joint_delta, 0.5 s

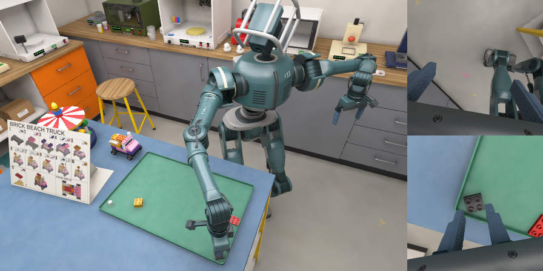R joints 83 35 -83 37 -96 87 98, 612 -406 58, 0 -1 -100, -99 11 0, 30. L joints 133 96 -119 144 -82 102 -130, 249 328 148, 0 1 -100, 0 -100 -1, 110. Torso joints 386. Base. Camera 1003 -520 906, -74 17 -66, 26 96 -5

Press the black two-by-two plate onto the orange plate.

R469474501453503468473500 L500500500500500500499500 B500500500
